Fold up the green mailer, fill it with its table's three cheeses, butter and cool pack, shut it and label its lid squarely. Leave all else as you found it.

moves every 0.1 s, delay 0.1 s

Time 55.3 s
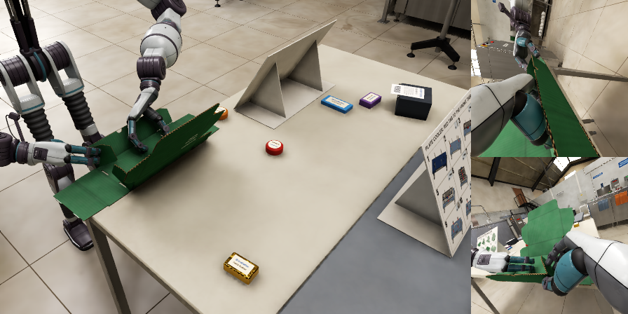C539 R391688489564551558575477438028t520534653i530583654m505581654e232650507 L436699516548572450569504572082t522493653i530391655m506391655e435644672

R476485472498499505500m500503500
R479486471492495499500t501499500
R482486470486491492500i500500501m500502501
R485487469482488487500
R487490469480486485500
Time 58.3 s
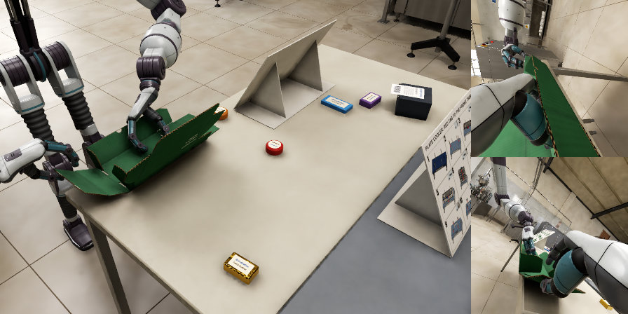C539 R387675464549579537563438547037t521529653i530586655m505585655e257650493 L436699516549572450569504572082t522493653i530391654m506391655e435644672

R536470522494490507500
R539476524494490506500t500503500
R540482526494490506500
R528490513496491504500 Li506499501
R503501487499494501500t499502500
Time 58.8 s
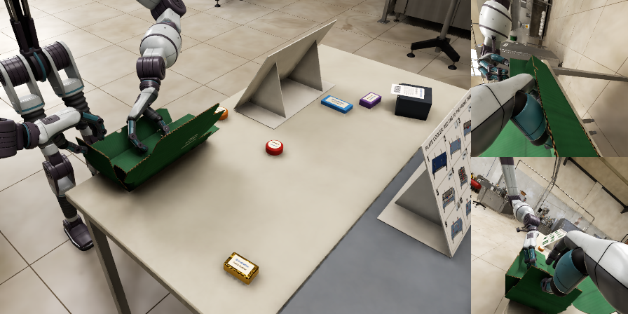C539 R404664475533587536560451564035t522531653i530586655m505585655e275645483 L436699516548572450569504573082t522493653i530390655m506391655e435644672

R481513464e496492492
R469525456e488493494
R470522460e489493495
R477506469501500500500e491492493 Li505499500
R483491474499499501500t500499500
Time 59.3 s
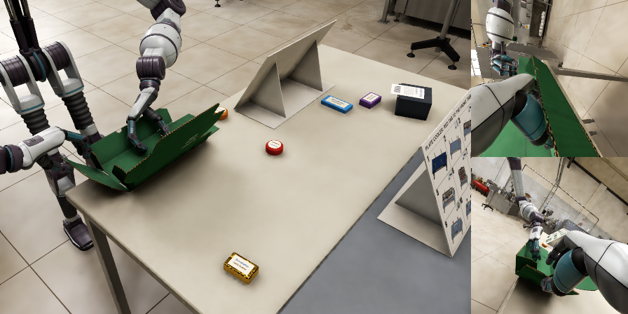C539 R392671458534586538557450564034t521532653i530586655m505585655e271642480 L436698516548572450569504572081t522493653i530392655m506391655e435644672

R483491476495497504500
R485495478494497505500
R492499487
hold
Li506499500
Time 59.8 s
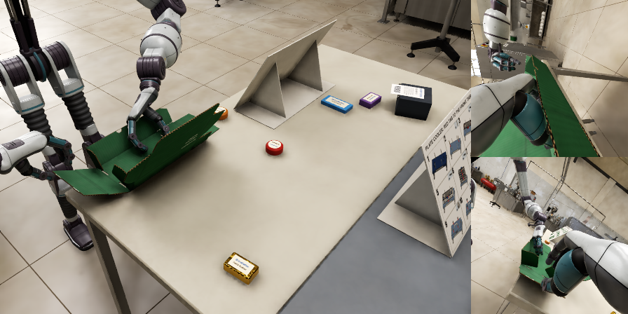C539 R386668450528590534558456569035t521531653i530586655m505585655e270637476 L436699516548572450569504572081t522493653i530391655m506391655e435644672

hold
hold
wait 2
R501502499
hold
hold
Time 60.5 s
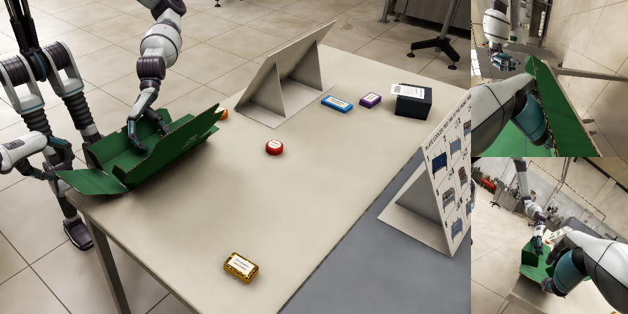C539 R386668450528590534558456569035t521531653i530586655m505585655e270637476 L436699516548572450569504572082t522493653i530391654m506391655e435644672

hold
Rt500499500i499502500 Li506500501
Rt500491501i498511502m501492496
Rt500475502i496526502m502474474
Rt500464500i493536499m502472455
Rt501470498i494527497m500482453
Rt501479496i497517496m500494469
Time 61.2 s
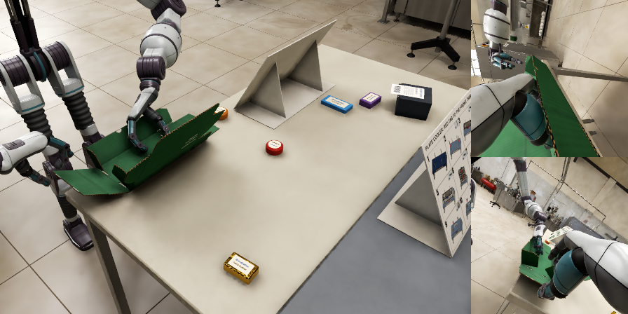C539 R386668450528590534558456569067t521501655i525619656m507557618e270637476 L436699516548572450569504572081t522493653i530391655m506391655e435644672

Rt500490497i498507497m501498488
Ri499505498m501499493
Rm501500495
Rt500499500
Rt500509502i500497501 L500506501
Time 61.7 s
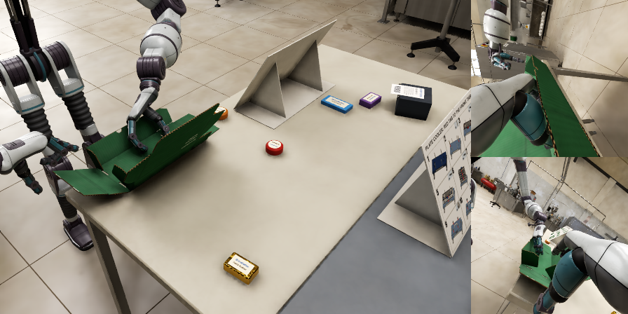C539 R386668450528590534558456569083t521487652i522626654m508554594e270637476 L436699516548572450569504572081t522493653i530391655m506391655e435644672

Rt500513502i499493501 L498495503
R500490499t500515501i499490500 L496478504504500499500t500498500i501503500m500503500
R499466498499499501500t500511500i500490500 L495458504503499500500t500494500i497507500m500507500
R505456505496500501500t500510499i500491499 L498447504500496505500t500491500i496510500m500510500
R519471522494500503500t500510500i500491500 L502452506497490514500t500489500i498511500m500511500e500495508
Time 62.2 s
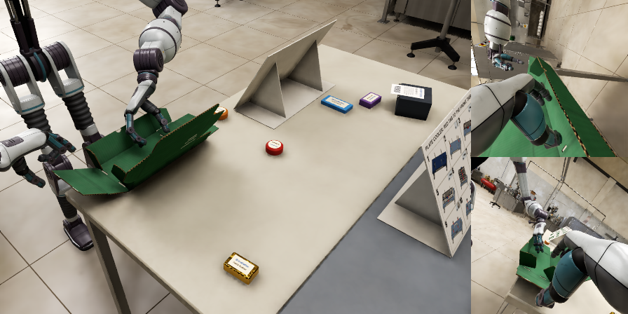C539 R386663449528590533558457569062t522503653i521614655m509554593e270635474 L435689517549573452568501573077t522491653i532394655m506394655e437642673

R532497538492500505500t500506500i500491500 L514465507494486521500t500490500i499511500m500511500e496500512
R539511544491500504500t500505500i500496500 L529476506493484524500t500491500i500511500m500511500e496499513
R540519544491501504500t500501500 L541483505493483524500t500491500i500506500m500505500e499497510
R539521544491501504500t500510500i501491500m500500498 L544483502492483524500t500491500i500506500m500505500e499497506
R538522545490501504500t500501500i500498500m500500499 L542485500492483524500t500499499i500504499e498500503
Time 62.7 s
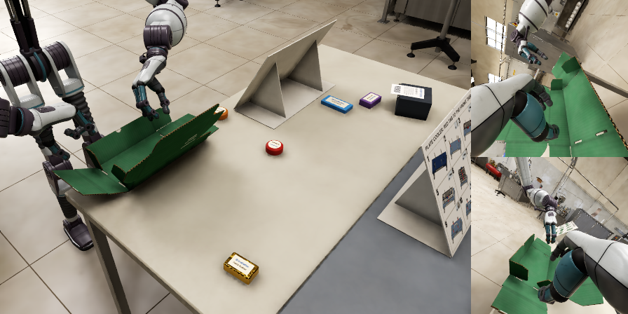C539 R401659465521596520561471574047t522512653i521604655m509554593e276636474 L444671520533583456545527585045t522476654i530410655m506410655e437640678

R538522545490501503500t500507500i500494500m500500499 L542484499492483524500t500491498i500511498m500507499
R538523545490501503500t500497500i500503500m500500501 L541483499493483524500t499499500i500502500m500502500
R537525544490500503500i500503500 L542484500493483523500t500496500i500502500m500502500
R533531539490500504500 L542484500492483523500t500502501i500496501m500499500
R524543529491501504500 L542484500492482523500
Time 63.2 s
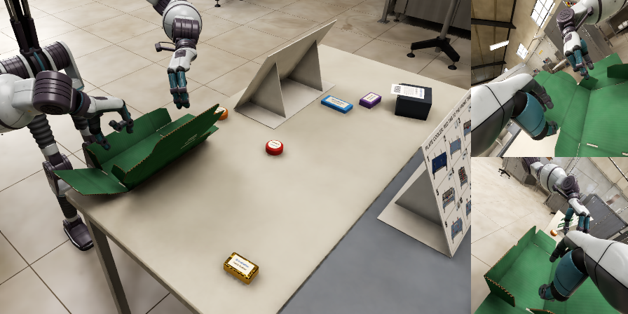C539 R421670486514599503563489577042t521516653i522601655m509554592e292640479 L464662519509587452501548588032t521469653i530417654m506415654e437640677

R514554518492501503500 L541485500492482523500
R504560508 L541486500493483523500
R499555502 L539494500493483523500
R498541500 L537510500493483523500
R500523500 L530527500492483523500
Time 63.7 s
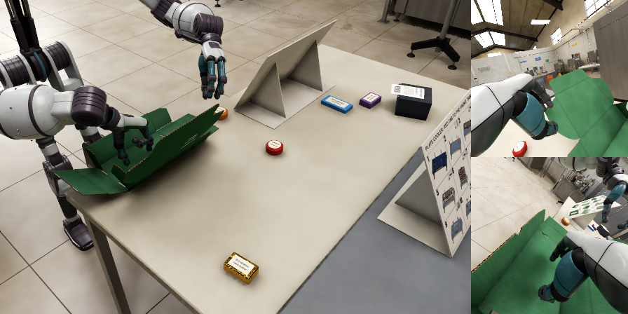C539 R428697494509599493564500577044t521514653i521602655m509554593e299647487 L486655518487580441450546573035t522470653i530414655m506415654e433646669

R498515500 L522538501492482523500
L515547501493482523500
L512548500494482523500
L511547499493483523500
L509546498493483523500
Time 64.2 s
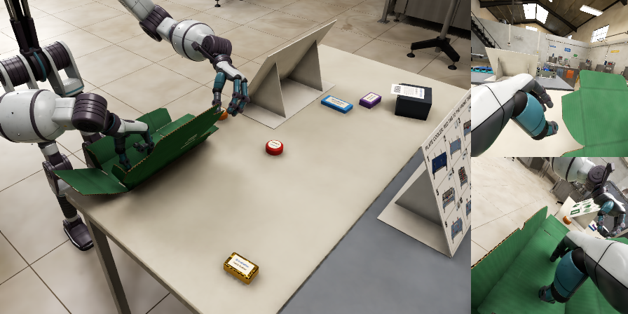C539 R428697494510599493564499577044t520513653i521601654m509554593e299648487 L496673518476563426416524548035t522470653i530414655m506414654e418659661

Ri501502500 L504548494494484520500
R499515498 L498549488496487516500
Rt502501501i501502501 L494542487498491510500
Ri501502501 L496523491499495504500
hold
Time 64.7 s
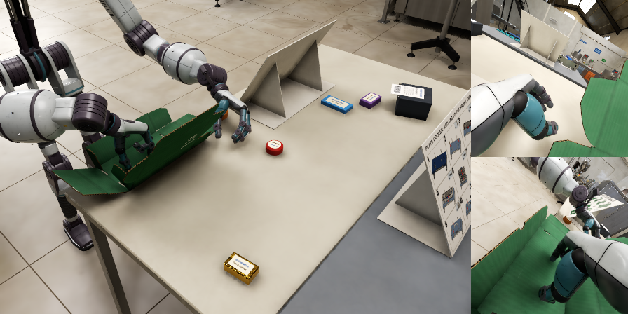C539 R428697494510599492564500577044t521514653i521602654m509554593e299648487 L495695514476550417404500527035t522470653i530414655m506414654e405668650

Rt502500500
Ri501502501
Ri501503501
Rt502500500 L502500498
L503499497
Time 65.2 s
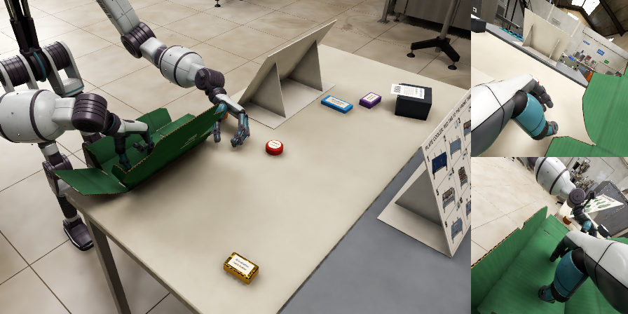C539 R428697494510599493564499577044t521514653i521601655m509554593e299648487 L495695514477550416404500527035t522470653i530414655m506414654e405668650

Rt502500500 L504499497
hold
Ri501504500
hold
hold
R499512500 L498500491502500499500
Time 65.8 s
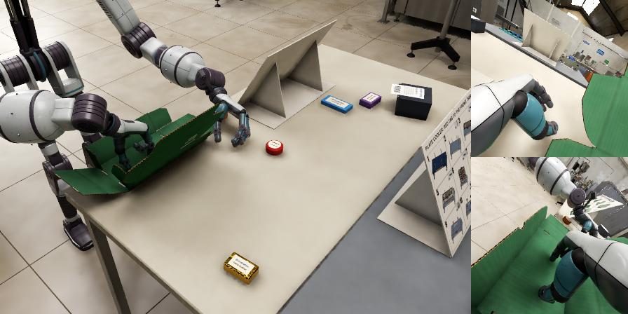C539 R428697494510599493564499577044t521514653i522602655m509554593e299648487 L496695513477550416404501527035t522470653i530414655m506414654e405668649

R499510500 L492499486504501498500
R499509499t502500501 L481494496503501501500
Ri500504500 L472491513501500506500
L469494518499503510500
L472498511499507512500
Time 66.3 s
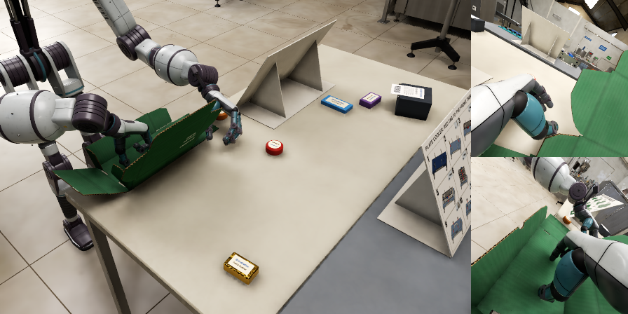C539 R428697494510599493564499577044t522515653i522603655m509554593e299648487 L487692514475552418404496527034t522469653i530414655m506414654e400670650

Rt502498500 L478501499499511515500
Rt502498500 L479503488499514517500t499501500
L480504481499516515500
L479505478498516512500t500498500i500503500m500501500
Rt501498500i499503500 L476505478497515509500t501496500i500506499m500505500
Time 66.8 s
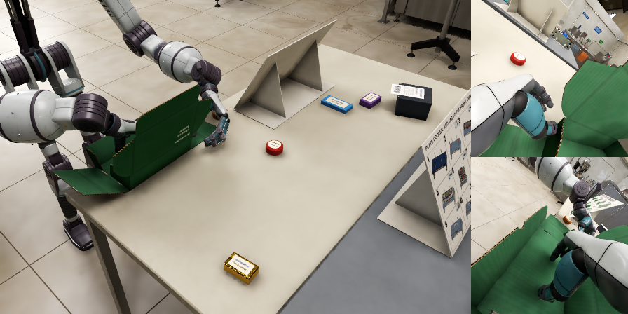C539 R428697494510599492564500577044t522514653i522602655m509554593e299647487 L472692511444540428417473549032t520467653i530415655m506415654e408666651

L474505479495513505500t501493500i500509499m500508500
L476503483493508499500t501490500i500507500m500510500
L481503488492503495500t501503500i500500501m500505500
Rt502497500 L487503494493500493500i500498500m500505500
L493502498494499493500t501496499i500505499m500501500
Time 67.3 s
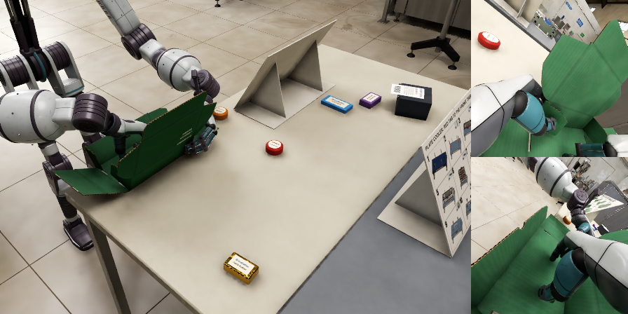C539 R428697494510599493564500577044t522514653i522602655m509554593e299647487 L461692504435533432425479562020t521463653i530421655m506424655e406668646

L497502499t501480495i500513496m500504498
Rt503497500 L500502498499500499500i500512497
Ri499504500 L502502499501501501500t500500499i500500499m500501500
L504502502502500503500t500514503i500492502m500497502
L511501508504500502500m500496502
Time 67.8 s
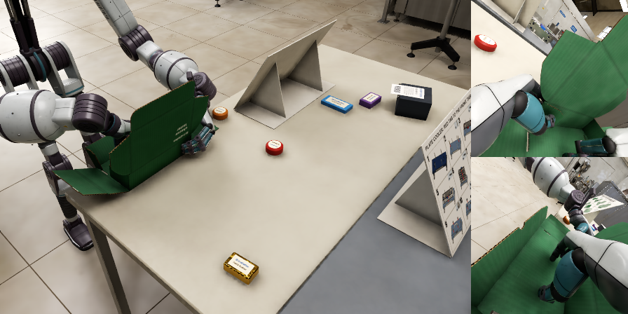C539 R428697494510599493564499577045t522514653i521602655m509554593e299648487 L460693504436533431424484563008t522455651i530426653m506426654e402669646

L518499515505500500500t500510501i500494501
L524495520506501497500i500497500m500498500
L526494522507502495500t500504500i500496500m500496500
L526489524507502492500t500504500i500496500m500495500
L523486527506502489500m500493500
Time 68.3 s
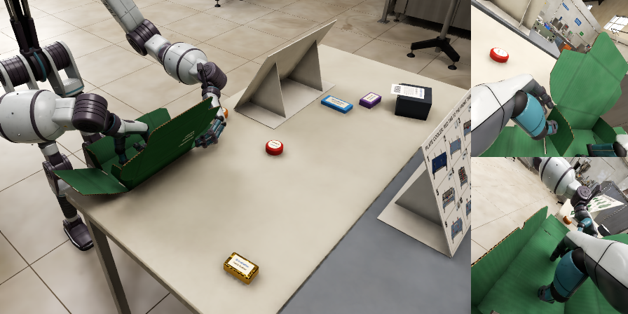C539 R428697494510599493564499577045t522513653i521603654m509554593e299647487 L472690514437544436424482562031t522469653i530415655m506420655e412664652

Ri500503500 L511486537503502492500t500501500m500494499
L498488547501501497500t500499500e493498542
R498509500 L489491553e484499548
L486491553500500500500e482497549
L480491549499501498500
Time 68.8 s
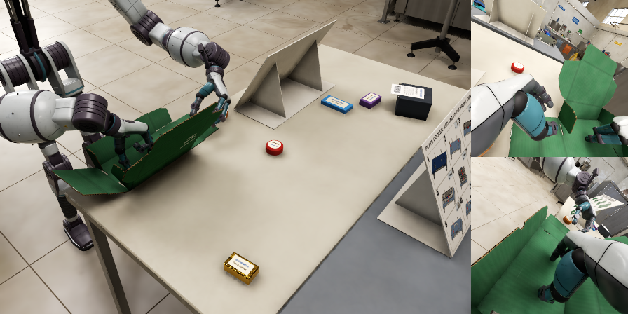C539 R428697494510599493564500577045t522513653i521603654m509554593e299648487 L473684535441551438423486562035t522470653i530414655m506414654e411662669

Ri500502500 L471496546499501498500m500501500
L463499541499501498500
L458501537499501497500
Rt502499501 L455502534499501497500
Ri500502501 L455503532498501497500
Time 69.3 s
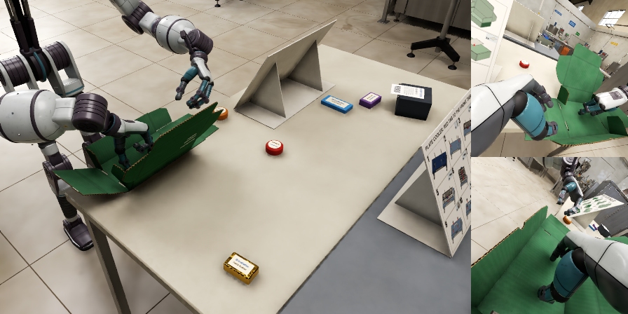C539 R428697494510599492564500577045t522513653i521603654m509554593e299648487 L454682559444554437422492563035t522470653i530414655m506415654e393659699

L453505527498501498500
L450509520499502498500e455496526
Rt501499500i501501500 L450514506499501497500
Rt500503500i501496500m500500499 L452521493499501497500
Rt499507499i501492499m500499496 L461531487499501498500
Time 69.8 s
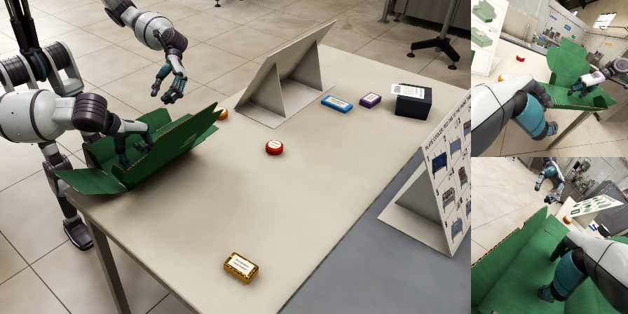C539 R428697494510599492564500577045t522513654i521602655m509554593e299648487 L430688567447556436423499563035t522470653i530414655m506415654e371658710

Rt500509499i502490499 L472537488
Ri501491499m500500496 L486528493500500499500
Rt500506500i501495500m500500496
Rt500503500i500498500m500500496 L500501500500500500500
Rt500501500i500499501m500500496
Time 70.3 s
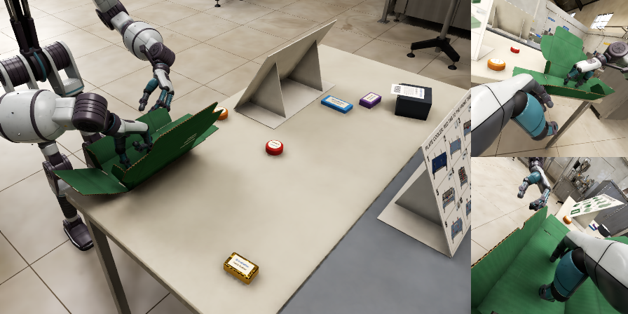C539 R428697494510599492564500577040t521517653i521599654m509554586e299648487 L422698564448556436423501564035t522470653i530414655m506415654e365660708

Ri500500501m500501498 L500501499
Rt501499500m500501501 L501501499
Ri501501500m500500503
Ri501502500m500500504
Rm500500503 L501501501
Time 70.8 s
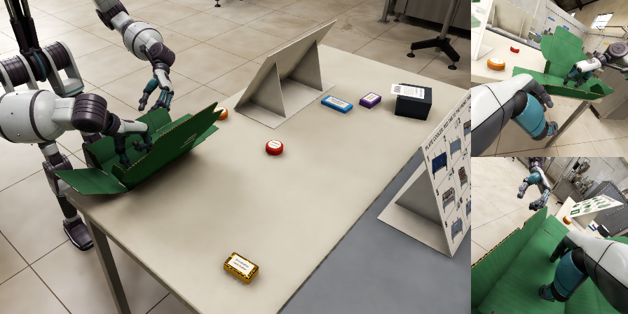C539 R428697494510599493564499577040t521516653i521599654m509554587e298648487 L422698564447556436423500564035t522470653i530414655m506415654e365660708

Rt500498500m500500503
hold
Rm500500502 L500500499
hold
Rm500500501
Rm500500501 L501502500
L508499494499501499500
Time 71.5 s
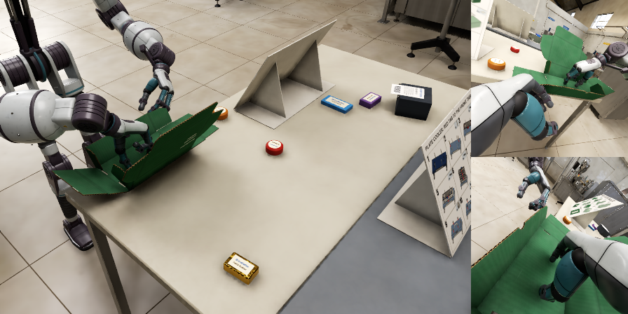C539 R428697494510599493564499577040t521516653i521599654m508554591e298648487 L422698564447556436423500564035t522470653i530414655m506415654e365660708

L520492485498501497500
L528486477496500494500
Ri500502500 L527487474494500492500
L520489473492500491500e507512476
L512492472491500491500m500499500
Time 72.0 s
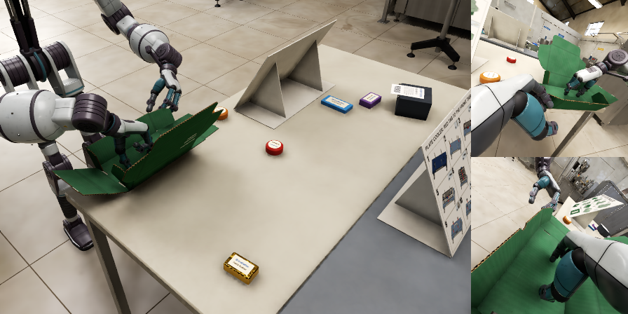C539 R428697494510599493564499577040t521516653i521599654m508554591e298648487 L432693555451555433424511564034t522470653i530414655m506415654e372663702

L503494471491500492500
L494499470494500495500
L490500470495500499500t500498500i500504500m500504500
L489502469496501501500t500494500i500506500m500507500
L490503471498501503500t500491500i500510500m500510500
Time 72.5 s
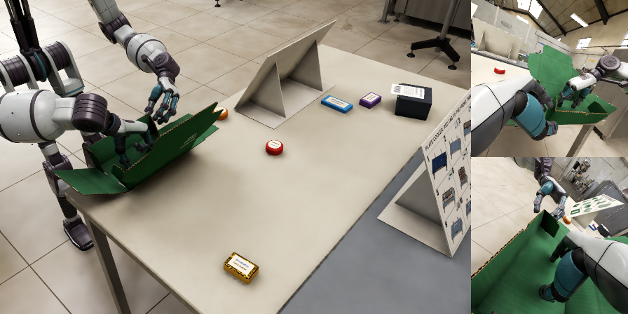C539 R428697494510599493564500577041t521516653i521599654m508554591e298648487 L430691539455550426426526562029t522467653i530419655m506418654e371670687

L491502474502500505500t500490500i500499500m500506500
L495502481504500507500t500503500m500505500
L498501488505500506500t500498499i500505499m500501500
L500502495504500504500t502487496i500515497m500504498
Lt503473492i500521494m500507497
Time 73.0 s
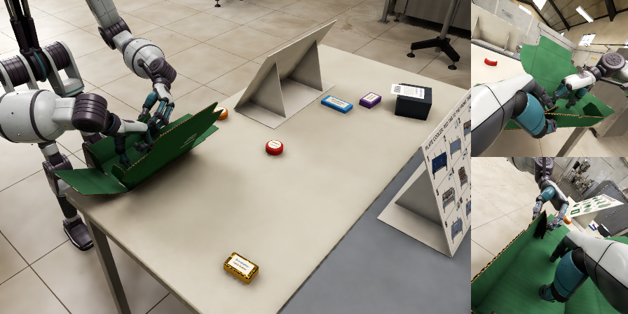C539 R428697494510599493564500577041t521516653i521599654m508554591e298648487 L427691531451549428424516563020t521464653i530423654m506425654e372672681

L500500500t501489497i500505498m500503499
L502500501499500499500t499509502i500490502m500497502
L505499507498500498500t499510502i500490502m500494502
L511499516t500509501i500491501m500495501
L515499523500500499500t500504500i500496500m500497500
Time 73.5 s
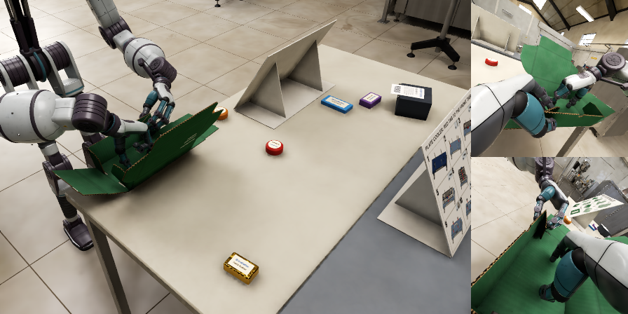C539 R428697494510599493564499577040t521516653i521599654m508554591e298648487 L428691532451549428425518563021t521464653i530421655m506425654e372671682

L517497527502499498500t500503500i500497500m500498500
L519493529505499499500t500506500i500495500m500495500e508491521
L522488529507499501500t500505500m500492500
L526483522505500504500t500502500i500498500
L530478510499501508500t500503500i500497500m500493500
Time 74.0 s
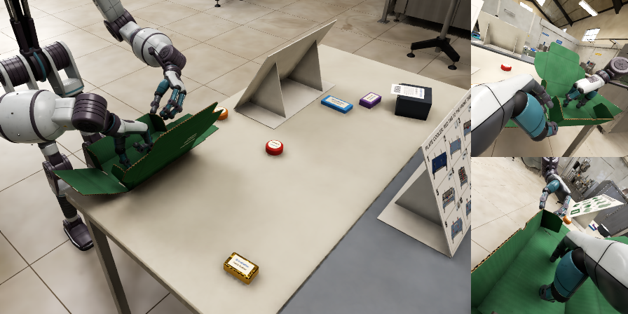C539 R428697494510599492564500577040t521516653i521599654m508554591e298648487 L440686547452554431424513563035t521471653i530415654m506416654e379666693

L533478495495501511500t500506500i500494500m500492500
L532482481492501514500t500510500i500490500m500490500
R499509499 L532485472490501516500t500511500i500489500m500490500
L531486468489501517500t500511500i500489500m500489500
L525489474492501513500t500511500i500489500m500489500
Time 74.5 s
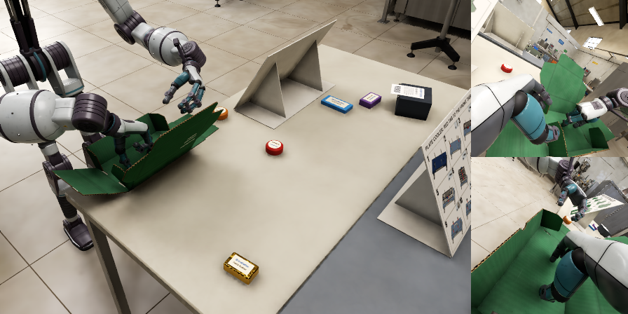C539 R428697494510599493564500577041t521516653i521599654m508554591e298648487 L455675538439530426423502564061t521484653i530402654m506402654e392668679

L513495486496500507500t501512500i500489500m500489500
Lt501510500i500490500m500490500
Lm500494500
L500500500t500502500
hold
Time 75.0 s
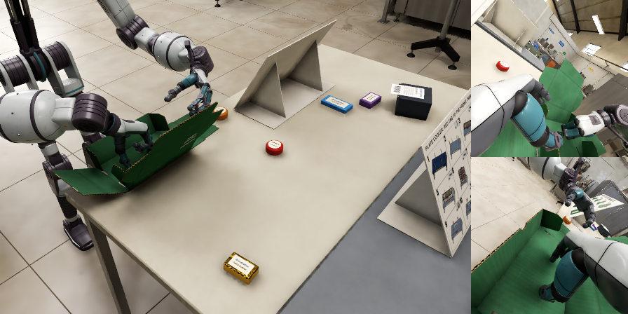C539 R428697494510599493564500577041t521516653i521599654m508554591e299648487 L458673535438524426423500564087t522496653i530389655m505389654e394668674

hold
Lt500501501i499497501m500506499
Lt500507501i496491501m500527489
Lt500513500i493487499m502551463
Lt500514498i493487497m503547447
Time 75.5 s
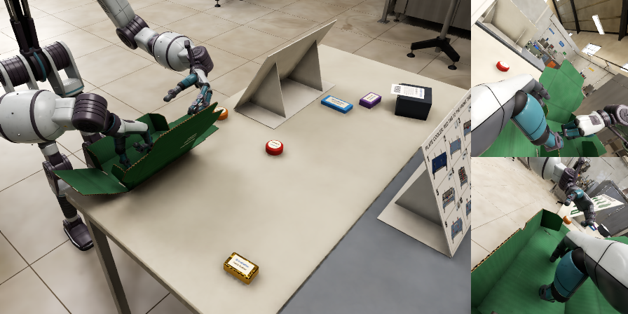C539 R428697494510599493564500577041t521516653i521599654m508554591e299648487 L458673534438524425423500564086t521501654i528381655m505408647e394668674

Lt500510498m503525454
Li498496499
Lm500501492
hold
L500501497
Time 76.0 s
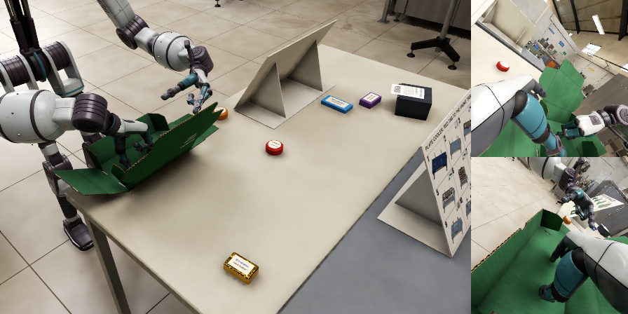C539 R428697494510599493564500577041t521516653i521599654m508554591e299648487 L458673534438524425423500564086t521514652i522370653m508446594e394668674

R499508499 L493504488
R499507499 L485508478
L482514474
R499506499 L485518478
L492519487
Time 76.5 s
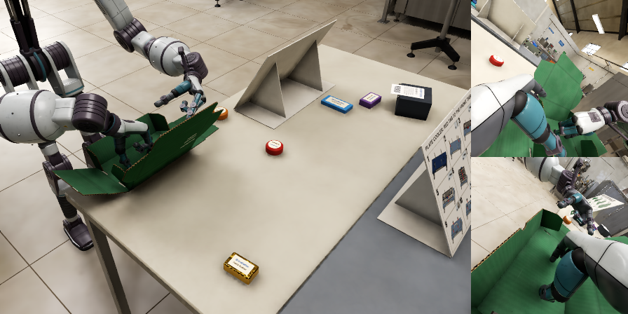C539 R428697494510599493564500577041t521516653i521600654m508554591e299648487 L451678525438524426423500564085t521514652i522370653m508446593e391671669

L498516496t500494502i500502501
L500511500t500490501i500505501
L500508501t500488501i499508502
L499507500t499488500i498508501
L500505500500500500500t498489500i498506499
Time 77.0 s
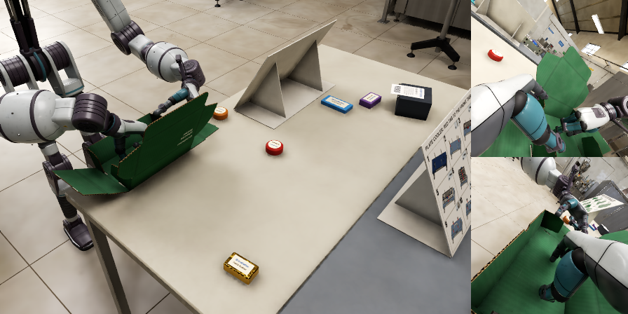C539 R428697494510599493564500577041t521516653i521600654m508554591e299648487 L450682525438524425423500564066t524501653i523383657m508446593e389672667

L500505500t498489500i498505498
L500504500t498489500
Lt498489500i499504499
L499503500t498489500i499506500
L499504499t499491500i499509500
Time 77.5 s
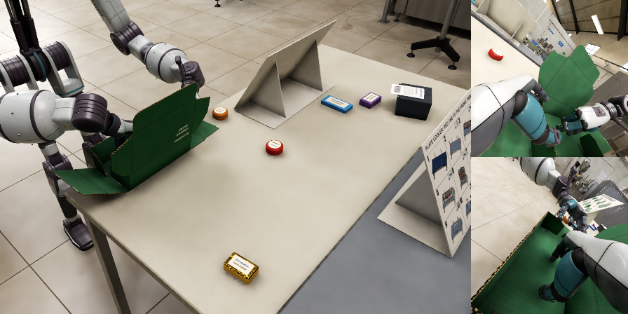C539 R428697494510599493564500577041t521516653i521600654m508554591e299648487 L450683525438524425423501564046t523485654i522391655m508446593e388672667

L499504499t499491500i499511500
L500504499t499499500i500511500
L500504500t499499500i500511500
L499505500501500500500t498498500i499505500
L499505500i500504500
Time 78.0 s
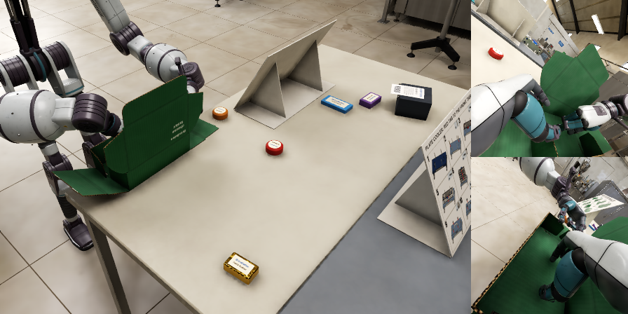C539 R428697494510599493564500577041t521516653i521600654m508554591e299648487 L450684524438524425423500564032t524479654i522406655m508446593e388672667

L499505499t497497499i500506499m500500499
L499505499t498486497i502517497m500500497
L499505499t499476495i504526494m500501496
L500505500t498477495i503522495m500500496
L501505500t498488498i501506499m500500496
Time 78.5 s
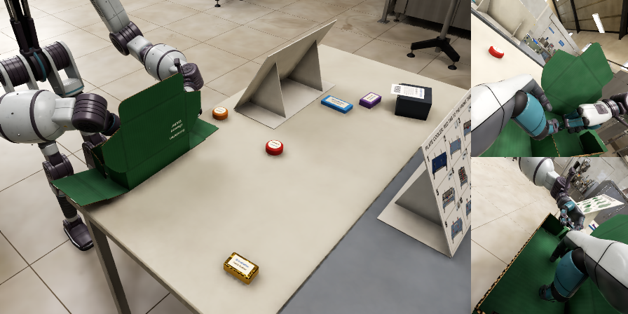C539 R428697494510599493564500577041t521516653i521600654m508554591e299648487 L449686524438524425423500564003t525460651i525428651m508446590e388672667

L501504500t495520504i496477505m500500503
Lt495527505i495470506
L500505500501500501500t495528504i495468505m500500503
Lt493522502i496477501m500499502
Lt490519500
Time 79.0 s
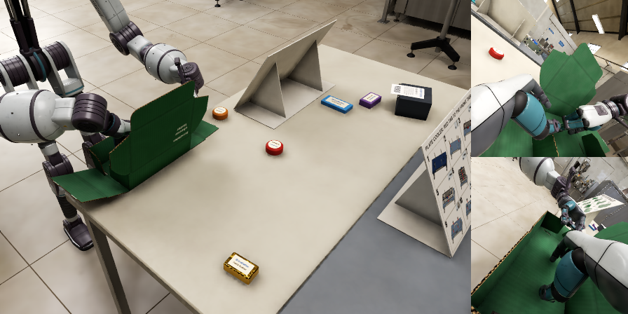C539 R428697494510599492564500577041t521516653i521600654m508554591e299648487 L450685524438524425423500564023t528471653i523410656m508446592e388672666

Lt488515500
L499510499t486512499i496490499m500500501
Lt484510499i496492499
Lt483508499i496493499m500501501
Lt482507498
